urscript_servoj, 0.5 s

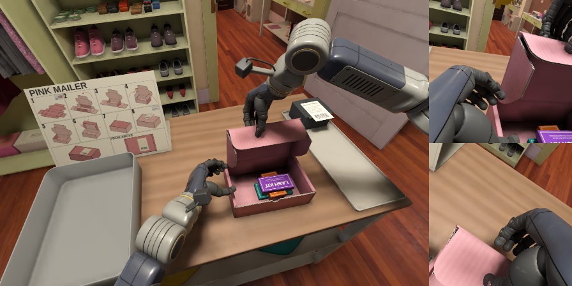R joints 12 96 -70 76 76 -92 61, 525 29 219, -25 14 -96, 97 9 -24, 40, tips 15 19 124, 21 74 125, 4 74 125, -13 75 121, -28 77 109. L joints 90 54 -101 126 54 -33 60, 444 121 125, 23 -79 -57, -97 -16 -16, 51, tips 15 -14 124, 21 -80 125, 4 -80 125, -13 -80 121, -27 -82 109. Torso joints 509. Base. Camera 154 183 584, 68 -8 -73, -18 -98 -5
servoj([0.2075, 1.6814, -1.2198, 1.3241, 1.3193, -1.6051, 1.0661]) # right
rq_move(148) # right
set_thumb([0.015, 0.019, 0.124]) # right
set_index([0.021, 0.074, 0.125]) # right
set_middle([0.004, 0.074, 0.125]) # right
set_ring([-0.013, 0.075, 0.121]) # right
set_little([-0.028, 0.077, 0.109]) # right
servoj([1.5771, 0.9439, -1.7677, 2.1980, 0.9406, -0.5808, 1.0502]) # left
rq_move(119) # left
set_thumb([0.015, -0.014, 0.124]) # left
set_index([0.021, -0.080, 0.125]) # left
set_middle([0.004, -0.080, 0.125]) # left
set_ring([-0.013, -0.080, 0.121]) # left
set_little([-0.027, -0.082, 0.109]) # left
set_torso([0.509])
set_base([0.000, 0.000, 0.0000])

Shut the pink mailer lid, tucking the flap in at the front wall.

servoj([0.2072, 1.6791, -1.2222, 1.3227, 1.3143, -1.5992, 1.0655]) # right
rq_move(154) # right
set_thumb([0.016, 0.022, 0.124]) # right
servoj([1.6174, 0.9137, -1.8403, 2.1822, 0.8982, -0.5451, 1.0129]) # left
rq_move(120) # left
set_thumb([0.015, -0.013, 0.124]) # left
